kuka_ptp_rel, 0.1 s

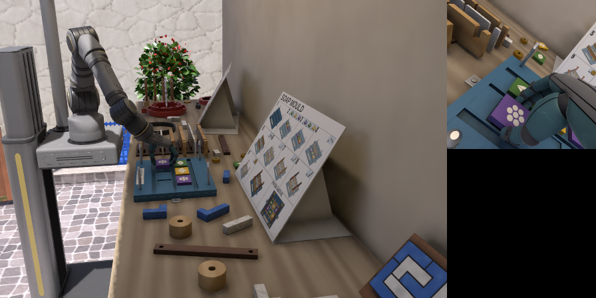R joints 76 29 14 105 44 49 -92, 337 -311 41, 0 21 -98, 100 2 1, 37, tips 13 13 105, 18 63 106, 3 63 105. Torso joints 534. Base. Camera 329 -1545 490, 16 94 -32, 99 -16 0

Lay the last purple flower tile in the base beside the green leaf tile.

PTP_REL {A1 -0.16, A2 0.23, A3 -0.15, A4 -0.46, A5 -0.38, A6 0.55, A7 0.62}
GRIP(21.9)
